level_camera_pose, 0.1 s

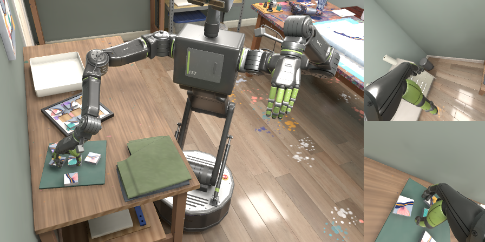R -394 1006 891, 1 100 0, -100 1 -2, 54, tips 15 12 125, 24 81 125, 7 81 125, -10 40 66, -21 39 60. L 305 577 785, 0 100 0, 30 0 95, 96, tips 15 12 123, 21 -106 124, 4 -106 125, -13 -107 122, -28 -104 102. Base. Camera 1871, 4 65 76, 100 -6 0
R402751473501600500400501498054t500500500i500500500m500500500r500500500l500500500 L576644446500600500530500595096t500500500i500500500m500500500r500500500l500500500 B500500500

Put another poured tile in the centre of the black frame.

R404752466501600499401501483054r500500499
